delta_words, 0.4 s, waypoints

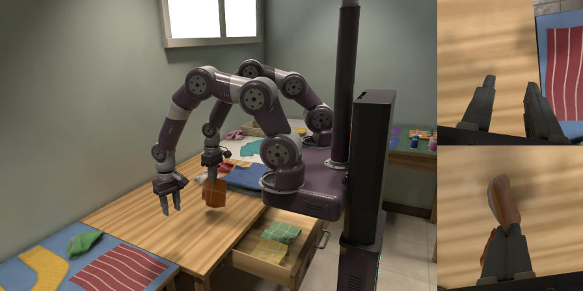R -61 536 1124, -4 100 -7, -53 -8 -84, 3. L -205 534 905, 0 100 1, -79 0 -61, 36. Base. Camera 1485, -2 32 95, 100 7 0

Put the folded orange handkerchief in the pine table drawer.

R right 29 up 7 away 6 tipnear 1 tipleft 1 open 1 L right 0 B500500500
